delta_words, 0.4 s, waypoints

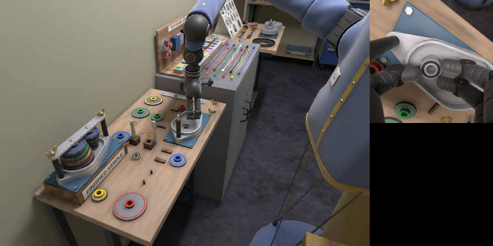R 27 605 912, -1 100 1, 13 1 -99, 24, tips 0 -26 159, 15 22 161, -15 19 160. Base. Camera 656, 0 58 81, 100 0 0

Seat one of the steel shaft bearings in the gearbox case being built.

R down 4 near 1 tipright 2 close 15t500510495i500490495m500494497 B500500500
